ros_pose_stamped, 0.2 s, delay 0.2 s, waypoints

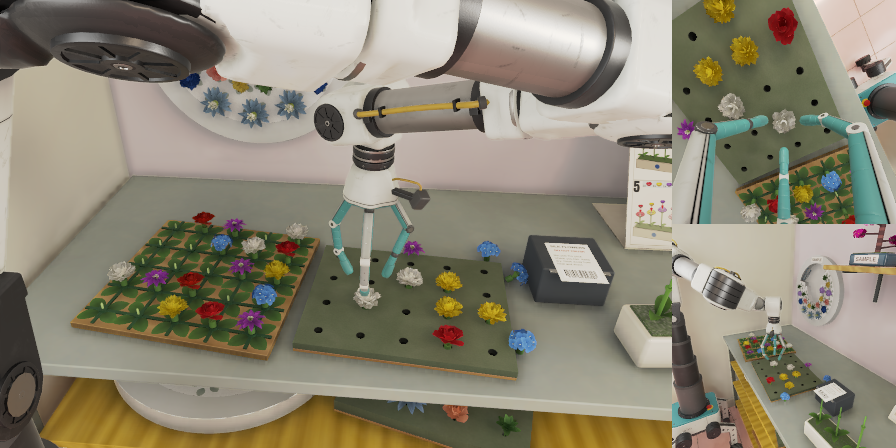R 449 -323 83, 0 1 -100, -46 89 1, 56, tips 0 -34 199, 30 17 199, -30 17 199. Base. Camera -250 -329 604, 85 7 -52, 9 -100 1
pose: {position: {x: 0.4488, y: -0.3232, z: 0.0829}, orientation: {x: -0.237, y: 0.972, z: 0.004, w: 0.000}}
gripper: {position: 0.0560}
thumb: {thumb_x: 0.0000, thumb_y: -0.0345, thumb_z: 0.1994}
index: {index_x: 0.0296, index_y: 0.0172, index_z: 0.1994}
middle: {middle_x: -0.0299, middle_y: 0.0173, middle_z: 0.1992}
base: {forward: 0.0000, left: 0.0000, turn_left: 0.000}

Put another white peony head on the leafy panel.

pose: {position: {x: 0.4479, y: -0.3240, z: 0.0807}, orientation: {x: -0.241, y: 0.971, z: 0.002, w: 0.000}}
gripper: {position: 0.0567}
thumb: {thumb_x: 0.0000, thumb_y: -0.0345, thumb_z: 0.1993}
index: {index_x: 0.0292, index_y: 0.0167, index_z: 0.1995}
middle: {middle_x: -0.0304, middle_y: 0.0173, middle_z: 0.1998}
base: {forward: 0.0000, left: 0.0002, turn_left: 0.000}
